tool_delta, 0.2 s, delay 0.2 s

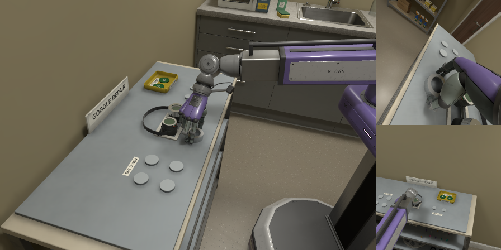R 55 596 747, 0 100 0, -47 0 -88, 66, tips 15 7 122, 23 88 123, 6 88 122, -9 31 78, -18 32 70. Base. Camera 1467, 3 60 80, 100 -5 0

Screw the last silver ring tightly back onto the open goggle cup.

R500500500500500500484t501506500i500491500m500492500r500500499l501500500 B500500500
